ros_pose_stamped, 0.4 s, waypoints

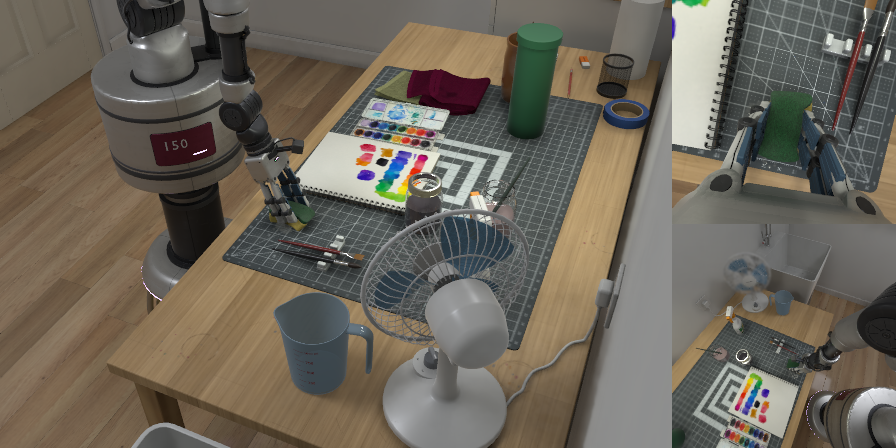R 389 186 37, 22 28 -94, 72 -69 -4, 47. Camera 1621 -114 1032, -73 24 -64, 34 94 -4
pose: {position: {x: 0.3893, y: 0.1861, z: 0.0366}, orientation: {x: -0.906, y: -0.382, z: -0.157, w: 0.088}}
gripper: {position: 0.0465}

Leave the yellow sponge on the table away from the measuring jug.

pose: {position: {x: 0.3548, y: 0.1838, z: 0.0357}, orientation: {x: -0.905, y: -0.384, z: -0.158, w: 0.090}}
gripper: {position: 0.0443}
